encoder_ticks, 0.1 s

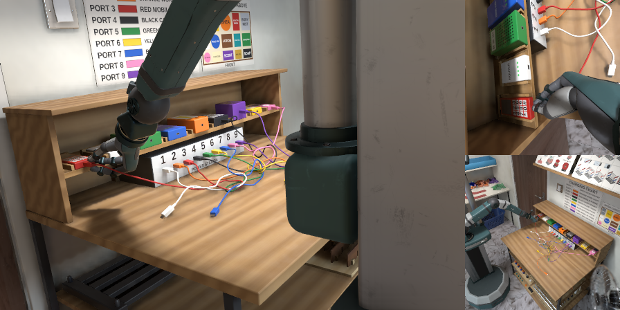R joints -88 62 73 -3 136, 72 792 903, -39 90 -21, 56 5 -83, 0, tips 19 41 124, 23 50 124, 6 57 126. Torso joints 645. Base. Camera -415 7 1117, 75 61 -25, 61 -79 -8
1044,2750,2879,2015,3593,0,19,41,124,23,50,124,6,57,126,645,0,0,2048

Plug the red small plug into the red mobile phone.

1044,2749,2881,2013,3593,4,19,37,124,24,55,125,6,61,126,645,0,0,2048
